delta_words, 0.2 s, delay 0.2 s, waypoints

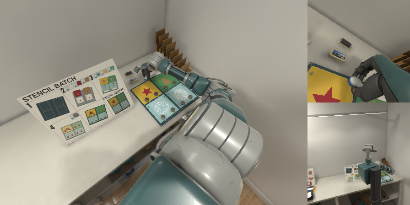R -47 600 589, 0 100 0, -44 0 90, 16, tips 15 28 124, 25 58 126, 6 59 125, -11 43 56, -22 42 51. Base. Head -49 57. Camera 672, 0 84 54, 100 0 0

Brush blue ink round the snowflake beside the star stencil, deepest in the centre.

R left 60 away 90 cw 8 close 15t504525491i495483492m500493497r501499501l501500501 B500500500
